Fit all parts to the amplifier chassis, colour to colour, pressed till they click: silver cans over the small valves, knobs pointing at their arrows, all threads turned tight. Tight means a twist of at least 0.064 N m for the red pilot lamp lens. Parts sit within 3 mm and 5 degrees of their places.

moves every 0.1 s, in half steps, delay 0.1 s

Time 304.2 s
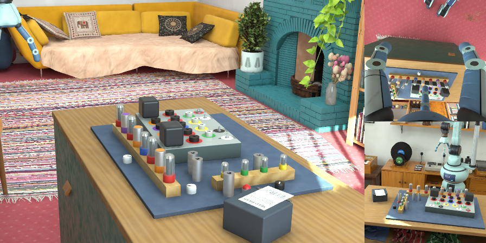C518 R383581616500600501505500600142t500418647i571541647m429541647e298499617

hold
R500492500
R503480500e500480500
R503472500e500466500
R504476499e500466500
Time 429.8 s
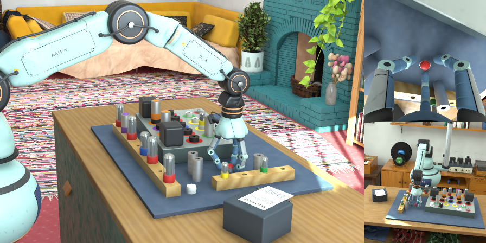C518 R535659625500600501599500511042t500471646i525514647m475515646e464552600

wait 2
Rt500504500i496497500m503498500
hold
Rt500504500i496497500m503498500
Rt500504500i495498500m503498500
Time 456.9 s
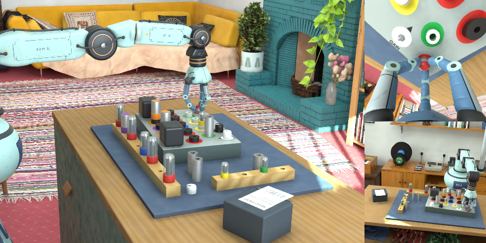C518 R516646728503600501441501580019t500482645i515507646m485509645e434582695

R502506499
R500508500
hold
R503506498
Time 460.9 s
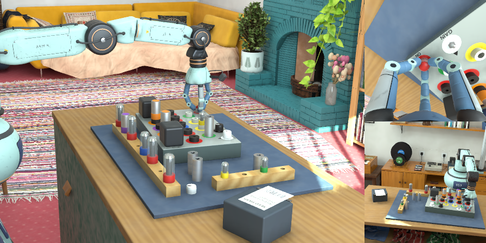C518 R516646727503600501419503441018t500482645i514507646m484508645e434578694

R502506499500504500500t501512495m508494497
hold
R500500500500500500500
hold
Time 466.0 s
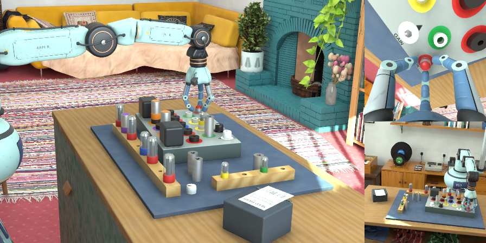C518 R517646728503600501424502565034t500475646i522513646m479512646e434580694

Ri499500500
Rt500504500i496498500m503498500
hold
Rt500504500i496497500
Rt500504500i496497500m503498500
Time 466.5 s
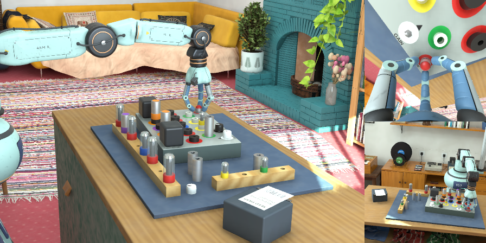C518 R516646728503600501425502566029t500478646i519511647m481511646e434580694

Rt500504500i496497500m503498500
Rt500504500i496498500m503498500
Rt500499500i500500499m503498500
Rt500501499i496498498m502499499
Rt500506498i491495496m506496497
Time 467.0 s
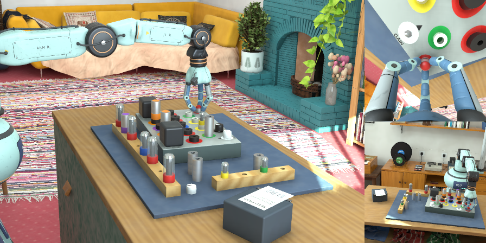C518 R516646728503600501425502566021t500481646i516509647m484509646e434580694

Rt500507497i490494495m508496496
R500500500500514500500
R500500500502536499500
R500500500503562500500t500505498m507495496
R500500500503586500500i490496496
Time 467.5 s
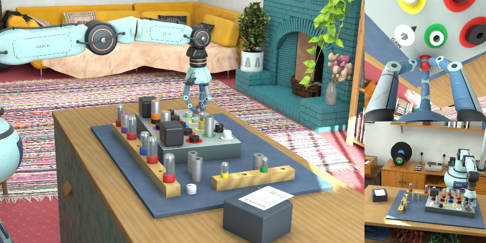C518 R516646728503600501438501579019t500483646i515508646m484509646e434578694

R500500500503602500500t500506498m508495496
R500500500504604499500t500507497i488495495m509495496
R500500500506604501500t500508497i487494494m510494495
R502500499506604501500t500508496i486494493m511493494
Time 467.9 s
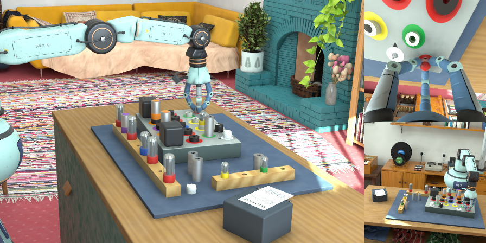C518 R516646728504600501509499600019t500483646i515508646m484509646e434577694

R503500500504606502500
R502500499503606500500
R502500499504604499500
R502500499504604499500
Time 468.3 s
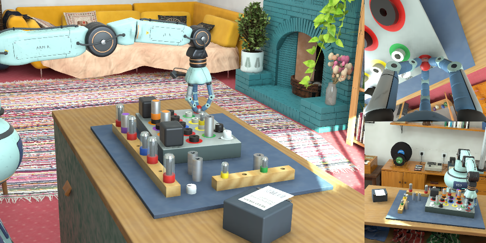C518 R516646728503600501578497562019t500483645i515508646m485509646e434579694

R502498499506604501500
R502500499506604501500
R502500499503604500500
R502500499503604500500
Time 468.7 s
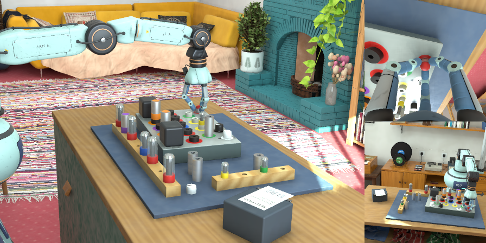C518 R516646728503600501599497488019t500483646i515508646m485509646e434578694

R502500499506602501500
R500500497506606501500
R500498497503606500500
R500498500503606500500t500508497i485495493m510494495
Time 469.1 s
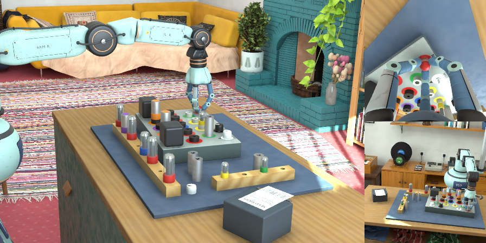C518 R516646728503600501561499421019t500483646i515508646m485509645e434579694

R500500500504606499500
R499500498504604499500
R499500498504604502500
R500500500504604502500
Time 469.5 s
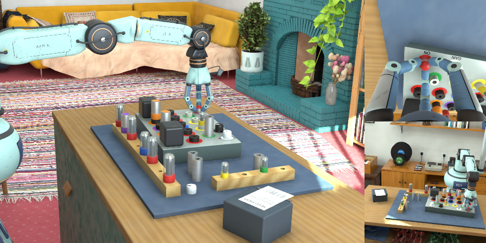C518 R516646728503600501486501401019t500482646i515508646m485508645e434577694

R500500500503606500500
R500500500504604499500
R500500500503576500500
R500500500501536502500
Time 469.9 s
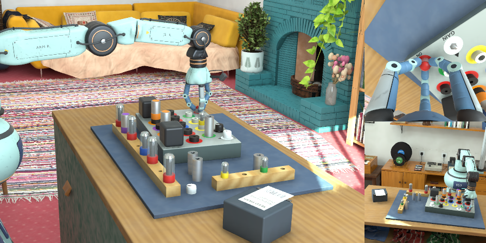C518 R517646728503600501421503439019t500482646i514508646m484508646e434579694

R498500501500508500500t500507497i488496494m509496496
Rt500505497i490497495m507497497
hold
Rt500507497i489497495m508497497
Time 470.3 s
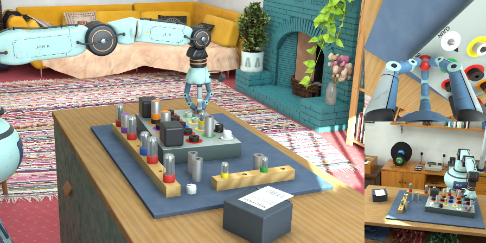C518 R516646728503600501416503446019t500482646i514508646m484508646e434579694

Rt500503499i495498498m504498499
Rt500500501i500500501m499500500
Rt500498500i502501500m498501500
R500500500t500496500i503502500m496502500
Rt500494499i506504499m495504500
Rt500495500m497503500
hold
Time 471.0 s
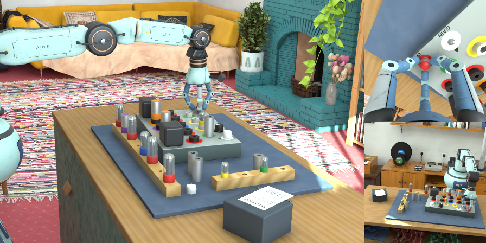C518 R516646728503600501416503445030t500476646i519511646m480511646e434579694

hold
hold
hold
R500500500500486500500m499501500
R500500500499466498500
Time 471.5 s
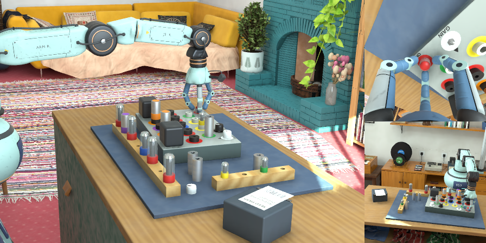C518 R516646728503600501417503444034t500475646i522513646m479512646e434579694

R500500500497438500500
R500500500497412500500
R500502500496400501500
R500498500494394499500
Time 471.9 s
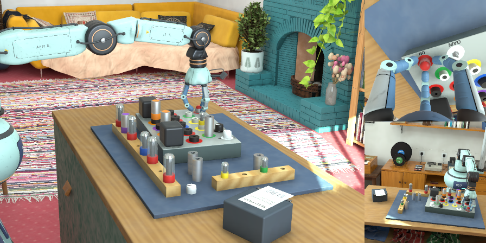C518 R516646728503600501457502410035t500475646i522513646m478513646e434578694

R500502500496396498500
R500498500497394500500
R500500500496394501500
R500502500496394501500
